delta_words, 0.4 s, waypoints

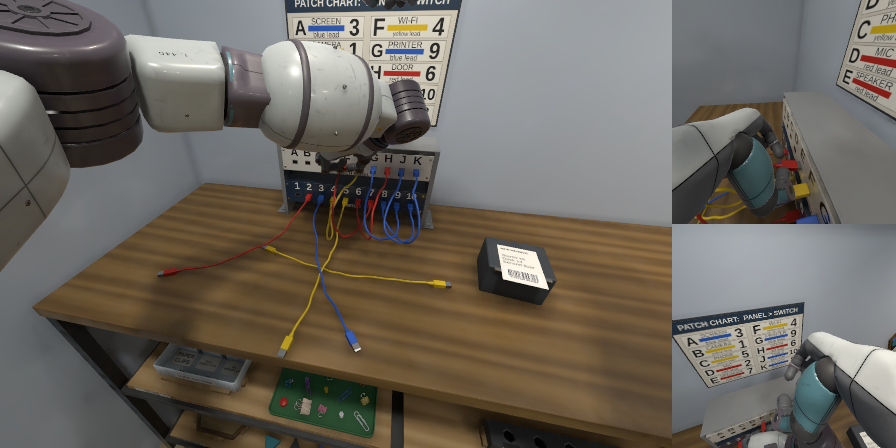R 74 -45 583, -38 84 38, 71 0 70, 14, tips 24 34 133, 26 83 136, 9 54 93. L 17 279 661, 5 84 55, 99 1 -12, 7, tips 24 -39 133, 26 -78 135, 9 -55 90. Base. Head -5 34. Camera 456, 0 56 83, 100 0 0

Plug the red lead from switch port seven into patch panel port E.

R right 0 tipaway 0 close 1t500501500i500499500m500500500 L down 3 near 13 ccw 2 open 1t499500500i499499500m500501502 B500500500 E500500
